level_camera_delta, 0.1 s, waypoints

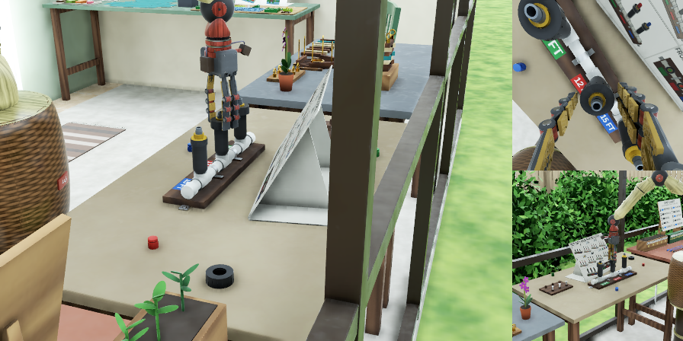R -94 477 1500, 0 100 0, 64 0 -77, 64. Base. Camera 633, 0 38 92, 100 1 0

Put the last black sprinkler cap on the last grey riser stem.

R500453498500499500503 B500500500
